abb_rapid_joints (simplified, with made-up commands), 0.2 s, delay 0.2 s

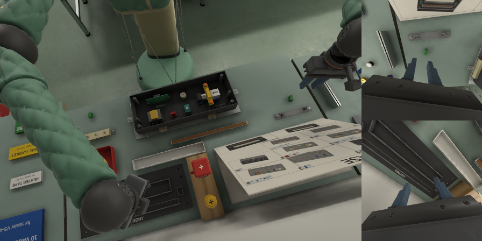R joints 91 5 -91 49 -89 89 -23, 1007 77 112, 0 0 -100, -92 38 0, 60. L joints 116 82 -119 104 92 -87 16, 660 636 104, 0 0 -100, -8 -100 0, 28. Torso joints 567. Camera 975 241 665, -34 -7 -94, 1 100 -8
T_ROB_R: MoveAbsJ [91.2,4.7,-90.9,48.8,-88.7,89.5,-23.4], v10, fine, tool0;
T_ROB_R: g_MoveTo 60.1;
T_ROB_L: MoveAbsJ [116.3,82.4,-118.5,104.3,92.1,-86.6,16.2], v10, fine, tool0;
T_ROB_L: g_MoveTo 27.7;
Set_torso [567.3];

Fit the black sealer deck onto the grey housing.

T_ROB_R: MoveAbsJ [91.4,5.6,-91.1,49.9,-88.6,89.7,9.8], v30, fine, tool0;
